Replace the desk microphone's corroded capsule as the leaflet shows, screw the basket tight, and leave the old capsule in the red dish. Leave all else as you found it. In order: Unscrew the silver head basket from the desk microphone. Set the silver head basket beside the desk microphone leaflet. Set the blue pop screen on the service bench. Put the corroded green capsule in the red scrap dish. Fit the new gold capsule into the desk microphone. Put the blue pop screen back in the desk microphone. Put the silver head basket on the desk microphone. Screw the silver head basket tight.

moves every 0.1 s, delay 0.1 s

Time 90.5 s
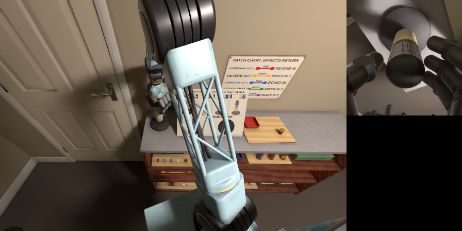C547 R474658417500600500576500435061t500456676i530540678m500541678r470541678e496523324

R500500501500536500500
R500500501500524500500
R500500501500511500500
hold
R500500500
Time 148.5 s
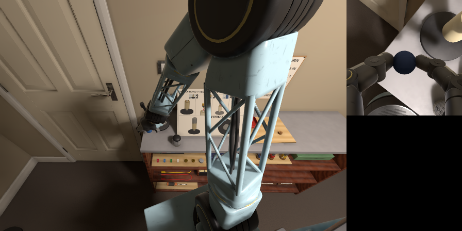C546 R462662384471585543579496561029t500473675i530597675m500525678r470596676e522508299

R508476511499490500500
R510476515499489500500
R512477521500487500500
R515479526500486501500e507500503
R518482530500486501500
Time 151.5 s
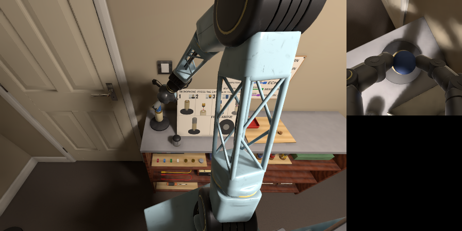C547 R474654416455585528549497587029t500473675i530595676m500525678r470595676e531513318

R500506500
R500506500
hold
hold
Rm500481494
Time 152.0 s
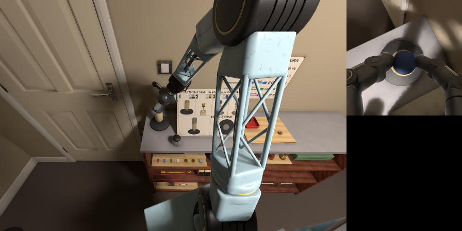C547 R474656416455585528549497587029t500473675i530595676m500525678r470595676e531514320

hold
Rt500511497m500487496
Rt500501501i500499500m500492499r500499500
Rt500476508i500498501m500515506r500498501
Rt500451506i500497501m500538507r500497501
R500501500t500440499i500497501m500560500r500497501
Rt500453494m500549495
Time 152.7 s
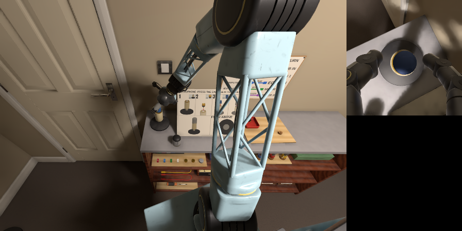C547 R474656416455585528549497587102t500434683i530592677m500560685r470592677e531514320

Rt500475494i500499501m500528495
Rt500489496m500513496
Rt500494497
R500498500t500498498i500498500m500501498r500498500
R500490500t500503499i500494500m500496499r500494500
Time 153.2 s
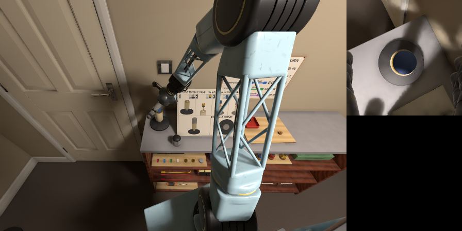C547 R474656416455585528549497587152t500409676i530590678m500590678r470590678e531514320

R500481499500499499500t500507500i500491500m500492500r500491501
R500472492501495496500t500510500i500490500m500490500r500490500
R500467484503489493500t500510500i500490500m500490500r500490500
R501469471504482488500t500509499i500490499m500490499r500490499
R504477460505475484500t500507499i500490499m500490499r500490499
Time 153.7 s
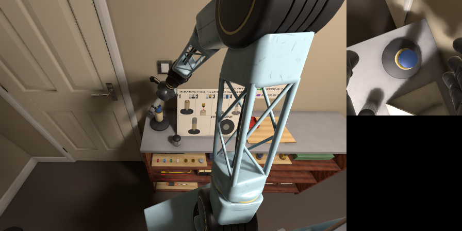C547 R475642409460588525535489593130t500421677i530575678m500575678r470575678e529509305

R512494457504470481500t500506499i500490500m500489500r500489500
R520512458503467480500t500506499i500489500m500489500r500489500
R526527465502464480500t500507499i500489500m500489500r500489500
R528534470500463481500t500508500i500488500m500489500r500489500
R529538474498463482500t500509500i500489500m500489500r500489500
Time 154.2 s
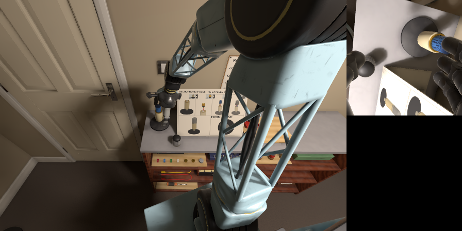C547 R485649389479597513471481594104t500431676i530558678m500558678r470558678e529507297

R529539475497465484500t500510500i500488500m500488500r500488500
R528537477497468486500t500510500i500490500m500489500r500490500
R526533479496473489500t500511500i500495500m500495500r500495500
R522528482496480491500t500511500i500496500m500496500r500496500
R517522486497487494500t500510500i500498500r500498500
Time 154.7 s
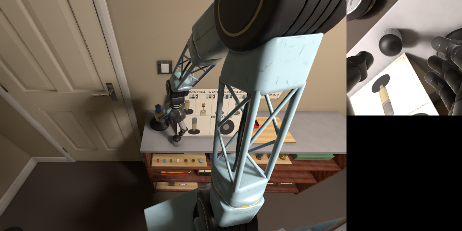C547 R500667378497600501425497566078t500445676i530546678m500546678r470546678e528509306

R509512491499493497500t500501500i500499500m500499500r500499500
R503504497t500507500i500495500m500495500r500495500
Rt500501500i500499500m500499500r500499500
Rt500505500
R500502500t500501500i500499500m500499500r500499500
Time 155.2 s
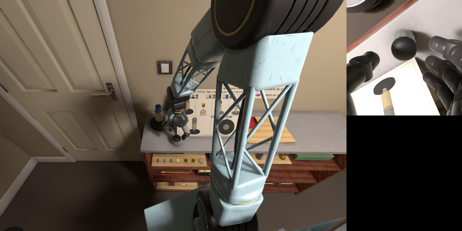C547 R502670375499600501421499561069t500451676i530543678m500543678r470543678e528510307

R500514501t500505500i500495500m500495500r500495500
R500528502499500499500t500505500
R499536502t500505500i500495500m500495500r500495500
R499536501t500505500i500495500m500495500r500495500
R500527499t500505500i500495500m500495500r500495500
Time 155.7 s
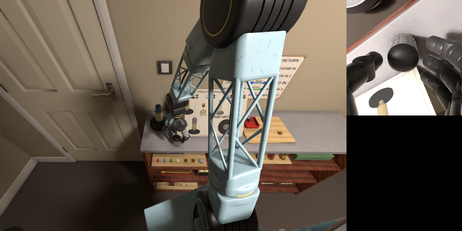C547 R502684376500600499421501561058t500456676i530538678m500537678r470538678e525515321

R501518500t500505500i500495500m500495500r500495500
R500509500t500505500i500495500m500495500r500495500
R500505500t500505500i500495500m500495500r500495500
Rt500505500i500495500m500501500r500495500
R500501500t500499500i500495500r500495500
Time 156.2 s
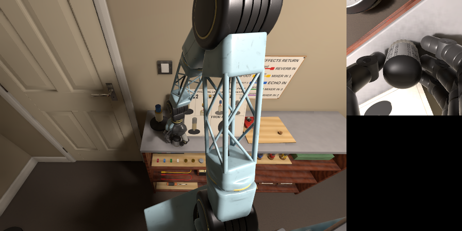C547 R502689376500600500421501561048t500462676i530530678m500533678r470530678e523517326

Rt500499500i500495500r500495500
Ri500495500r500495500
Ri500495500r500495500
Ri500495500r500495500
Ri500495500r500495500
